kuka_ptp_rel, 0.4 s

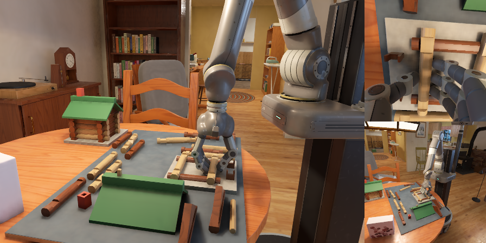R joints -22 21 -7 147 8 14 13, 353 74 52, 1 0 -100, 97 -23 1, 19, tips 0 -22 175, 30 20 178, 0 19 178, -30 19 178. Torso joints 731. Base. Camera 497 832 404, -5 -96 -27, -100 5 2

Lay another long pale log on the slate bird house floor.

GRIP(26.7)
SET_thumb({thumb_x 0.0, thumb_y -7.1, thumb_z 1.3})
SET_index({index_x 0.0, index_y 6.5, index_z 1.1})
SET_middle({middle_x 0.0, middle_y 6.6, middle_z 1.0})
SET_ring({ring_x 0.0, ring_y 6.5, ring_z 1.0})
